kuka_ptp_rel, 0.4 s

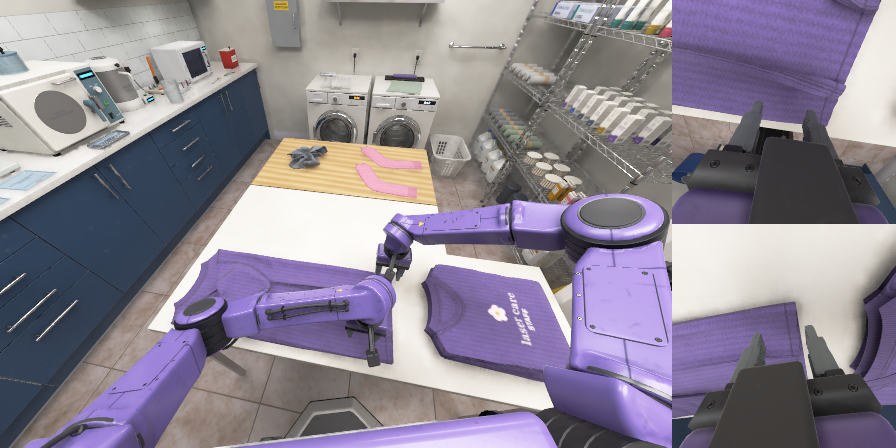R joints 109 39 44 102 83 64 -129, 490 -208 886, 0 0 -100, -27 -96 0, 54. L joints 55 4 97 102 -81 -124 121, 319 -96 891, 0 0 -100, -26 -96 0, 55. Torso joints 809. Base. Camera 130 -7 1525, 68 -6 -73, -9 -100 0

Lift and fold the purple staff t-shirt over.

R: PTP_REL {A1 -0.12, A2 -0.05, A3 0.00, A4 -0.08, A5 -0.03, A6 -0.08, A7 0.04}
L: PTP_REL {A1 -0.78, A2 -8.20, A3 -1.41, A4 -7.40, A5 -2.01, A6 0.90, A7 0.73}
SET_torso({t1 0.8})
